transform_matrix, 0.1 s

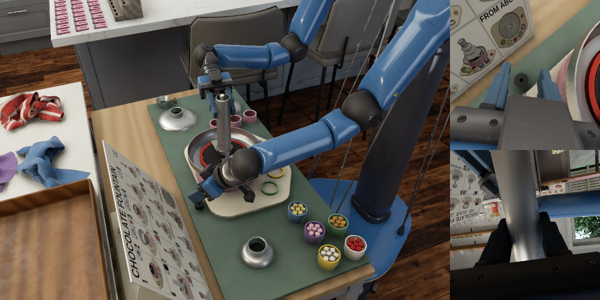R 561 5 256, 9 95 -30, -100 10 0, 41. L 683 113 85, 43 -51 -74, -77 -64 0, 41. Base. Camera 845 814 835, -25 -72 -64, -93 36 -3
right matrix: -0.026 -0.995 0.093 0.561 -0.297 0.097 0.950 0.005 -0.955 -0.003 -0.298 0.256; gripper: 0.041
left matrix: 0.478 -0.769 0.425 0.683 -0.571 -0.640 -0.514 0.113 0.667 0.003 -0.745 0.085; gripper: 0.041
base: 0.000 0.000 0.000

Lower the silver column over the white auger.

right matrix: -0.026 -0.995 0.093 0.561 -0.297 0.097 0.950 0.005 -0.955 -0.003 -0.298 0.255; gripper: 0.056
